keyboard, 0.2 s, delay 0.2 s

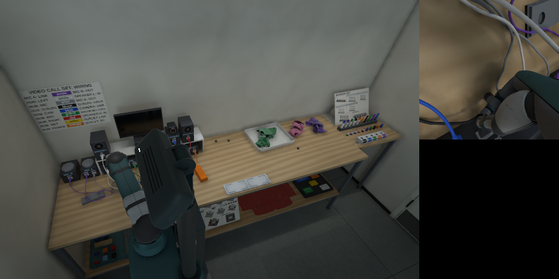R -580 1236 1057, 15 55 82, -75 61 -27, 0, tips 16 40 125, 17 55 126, 6 45 63. Base. Camera 1282, 2 66 75, 100 -3 0

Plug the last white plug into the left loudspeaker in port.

> w1
